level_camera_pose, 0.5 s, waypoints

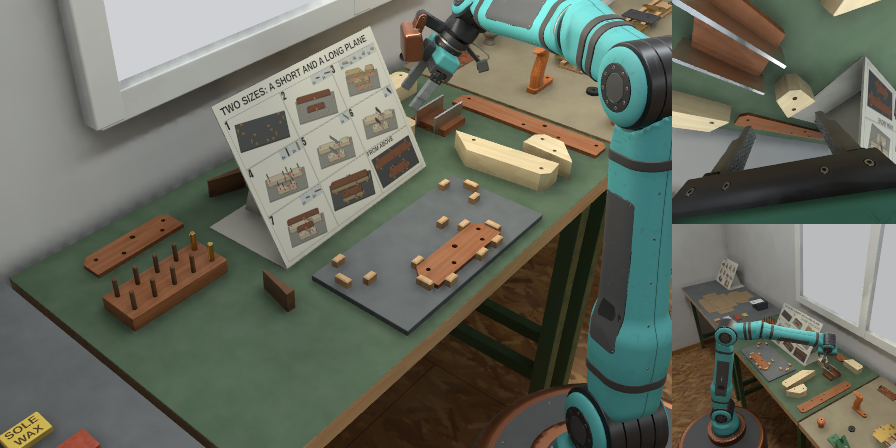R 155 785 1518, -55 83 -6, 11 0 -99, 84. Base. Camera 1730, 0 60 80, 100 1 0
R539696630445583494511500401084 B500500500

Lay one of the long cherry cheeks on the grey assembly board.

R506699628449573454567500425084
